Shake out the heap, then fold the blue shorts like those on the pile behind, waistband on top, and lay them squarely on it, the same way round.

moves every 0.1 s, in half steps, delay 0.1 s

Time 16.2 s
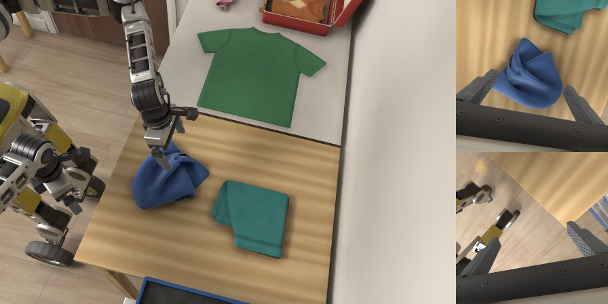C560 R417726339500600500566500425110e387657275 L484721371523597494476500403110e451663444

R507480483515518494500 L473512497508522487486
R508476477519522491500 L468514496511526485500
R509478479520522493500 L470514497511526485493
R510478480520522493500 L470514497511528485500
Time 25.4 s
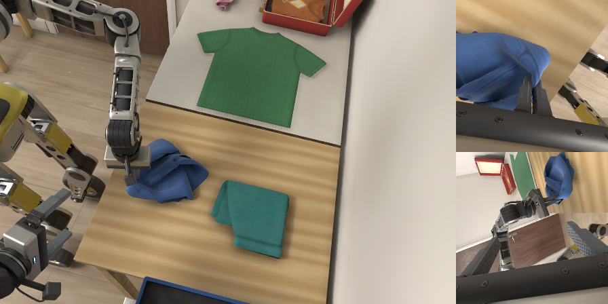C560 R435687313537542583483591462110e342660265 L455741363500600500400500503005e449672434

L502442506500506500500
L502446506500506500500
L502466503
L501490502501502502500
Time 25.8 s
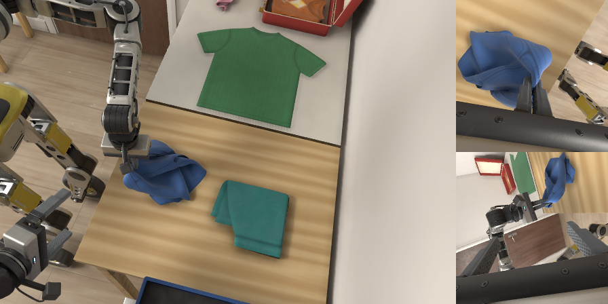C560 R435687313537542583483591462110e342660265 L455730364500600499400500506005e450667436

L500500500
hold
hold
L505468506499504496500
L508434511500508493500
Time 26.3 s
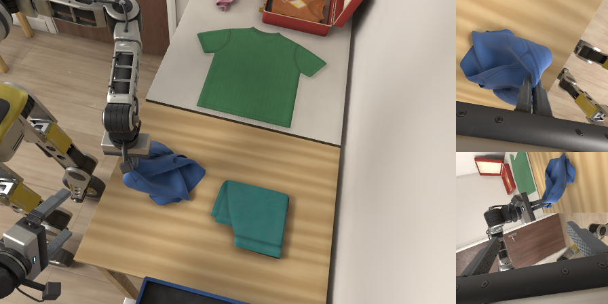C560 R435687313537542583483591462110e342660265 L455730364500600500400500507005e450666437

L511420515500510493500
L511422515500510493500
L511422515500510493500e501452514
L511422515500510493500e499452516
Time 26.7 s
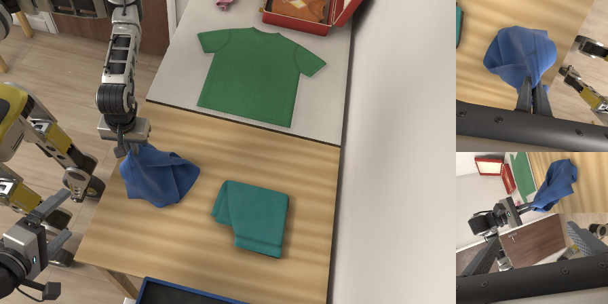C560 R435687313537542583483591462110e342660265 L458713367506600499401506514005e451657440

R500500500 L509422513498510494500e497456517
L509422513498510494500
L511422515500508493500
L509422513500508493500
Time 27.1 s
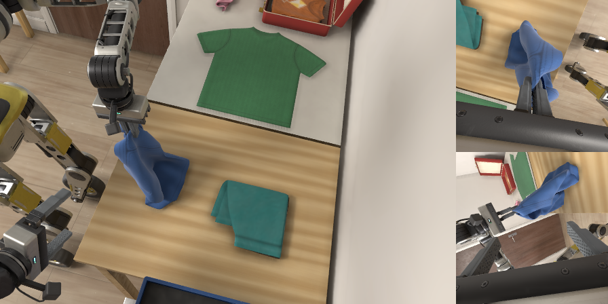C560 R435687313537542583483591462110e342660265 L460695370511599497403511521005e450648444

L508422511499506491500
L507420510497502490500
L504418509497500490500
L504418509499500488500e486454505
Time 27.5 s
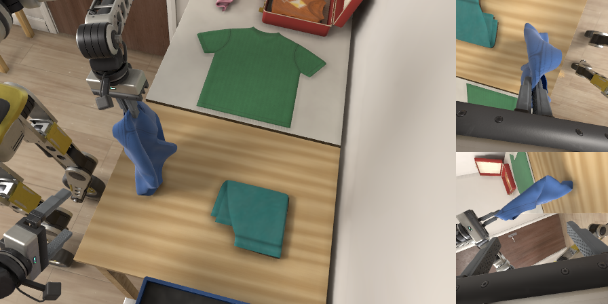C560 R435687313537542583483591462110e342660265 L462678373517598495405518524005e448639446

L505418506499500488500e484450505
L505416506497500490500e479446505
L503418508497500490500e473440507
L504418509496500488500e473444507
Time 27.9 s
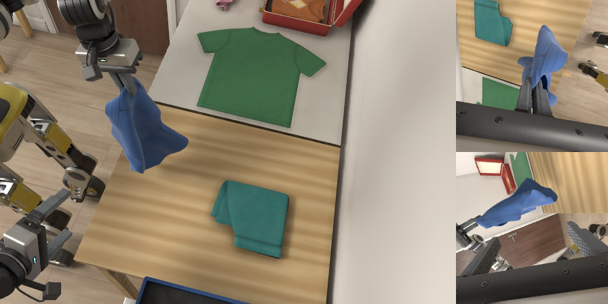C560 R435687313537542583483591462110e342660265 L462660375525597494406526523005e444627447

L504418509496500488500e469444508
L506422508497500490500e468450503
L502452503500500493500e480470500
L500484500
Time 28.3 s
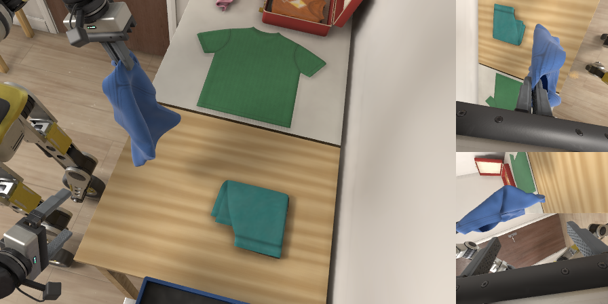C560 R435687313537542583483591462110e342660265 L463643376532594492409534523005e438618448

hold
hold
hold
hold
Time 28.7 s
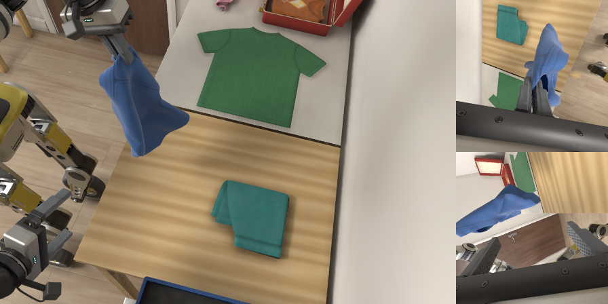C560 R435687313537542583483591462110e342660265 L463643376533594492409534523005e438617447

hold
L506504498496490501500
L512506496492478503500
L515508494492474503500
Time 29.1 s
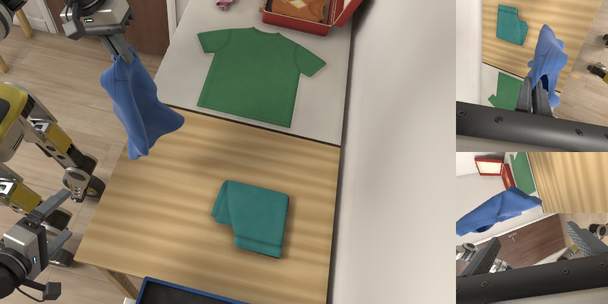C560 R435687313537542583483591462110e342660265 L464643376533594492407534517005e438618447

L514508492492472503500
L513508491491472501500
L514508492491472501500
L513508493492474503500
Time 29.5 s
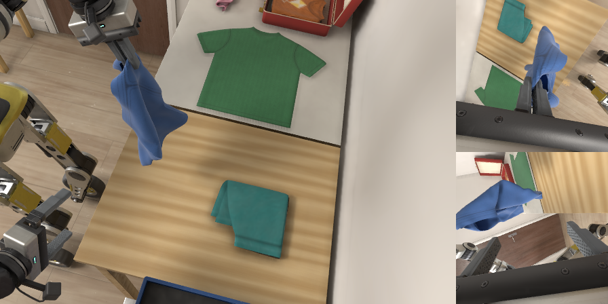C560 R435687313537542583483591462110e342660265 L467645374532594493405532495005e439619445

L513508493492474503500
L513508493492472503500
L514508492492472503500
L514508492491474504500e499500491
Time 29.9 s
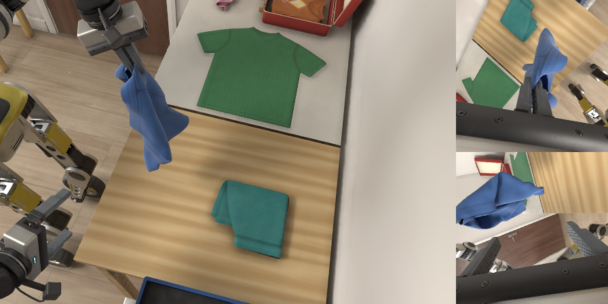C560 R435687313537542583483591462110e342660265 L470647373531595494408529474004e439620442

L514508495491474504500e498498494
L514508495492472503500
L513508493492472503500
L513508491492474503500
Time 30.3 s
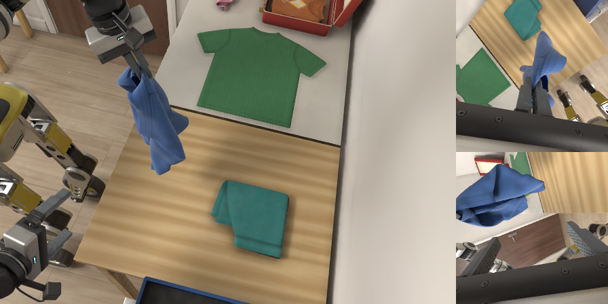C560 R435687313537542583483591462110e342660265 L473649372529595494414524455004e439620440

L514508492492472503500
L513508493492472503500
L513508493490474503500
L514508492490474503500
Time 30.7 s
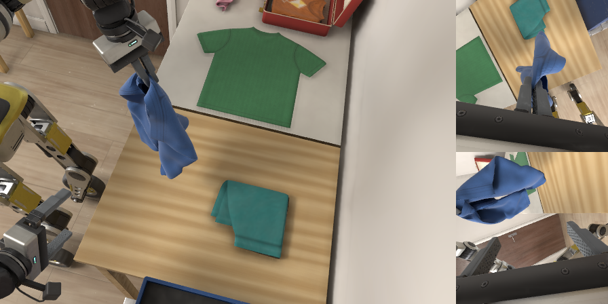C560 R435687313537542583483591462110e342660265 L476651370528596495425519437004e440621438

L515508494492472503500
L514508492492472503500
L513508493492474503500
L513508493492474503500
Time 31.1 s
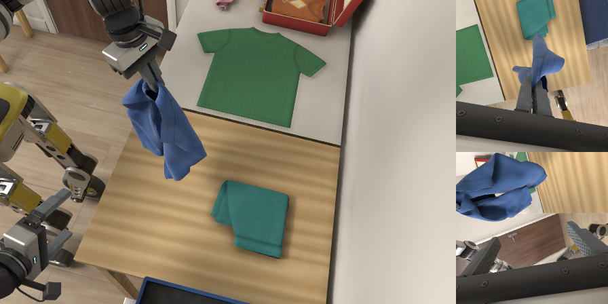C560 R435687313537542583483591462110e342660265 L479653368527596494439512422004e440623435

L514508492492472503500
L514508492491472504500e498500487
L513508493492476503500
L506502495496484501500
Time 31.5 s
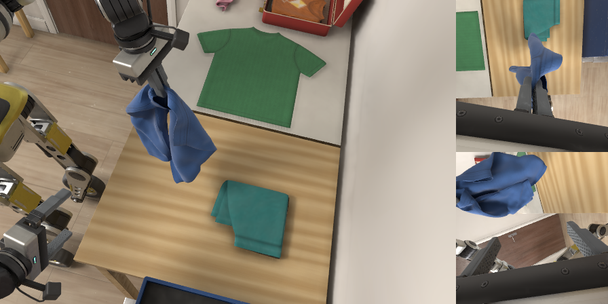C560 R435687313537542583483591462110e342661265 L482655367525597494456506410004e440624433

L502500499
hold
hold
hold
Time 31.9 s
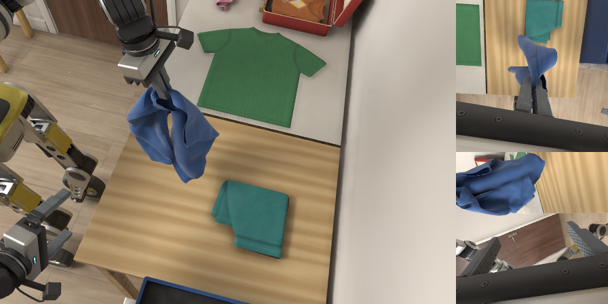C560 R435687313537542583483591462110e342660265 L483655366525597494460505408004e440624432

hold
hold
hold
hold
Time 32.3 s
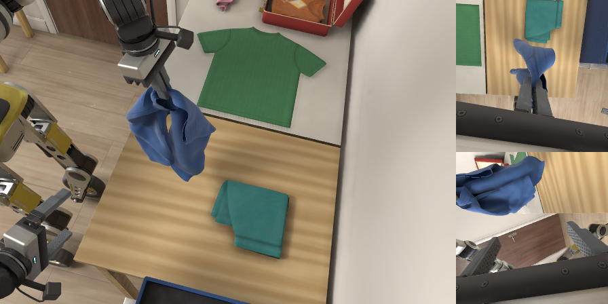C560 R435687313537542583483591462110e342660265 L483655366525597494460505408004e440624432

hold
hold
hold
hold
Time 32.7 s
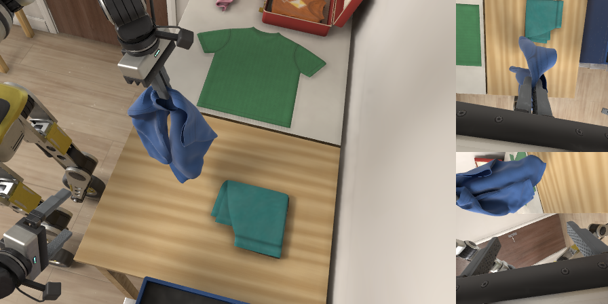C560 R435687313537542583483591462110e342660265 L483655366525597494460505409004e440624432

hold
hold
hold
R500500500501502502500
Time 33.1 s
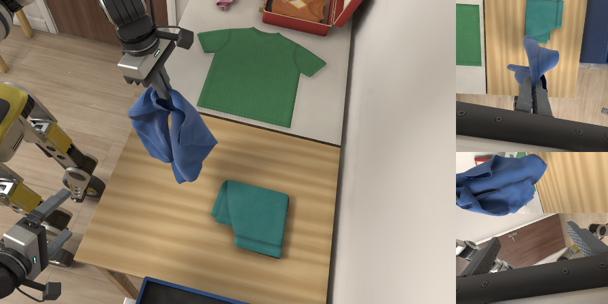C560 R435687313537542583483591462110e342660265 L483655366525597494460505409004e440624432

R503500500502502503500
R504498502503504508500
R505498504505508511500
R506498505508510514500
